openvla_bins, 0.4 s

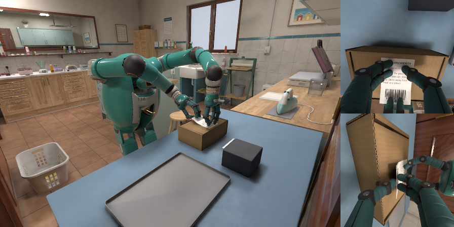R 138 15 897, 61 68 -40, 37 -69 -62, 0, tips 0 -9 144, 12 8 146, -12 7 146. L 200 41 840, 3 93 36, -71 27 -65, 18, tips 0 18 145, 12 -17 146, -12 -17 146. Base. Camera 447, -2 -93 -36

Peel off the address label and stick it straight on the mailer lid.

128 127 128 128 128 128 0 128 128 128 128 128 128 128 128 128 128 128 128 128 128 128 36 128 128 128 128 128 128 128 128 128 128 128 128
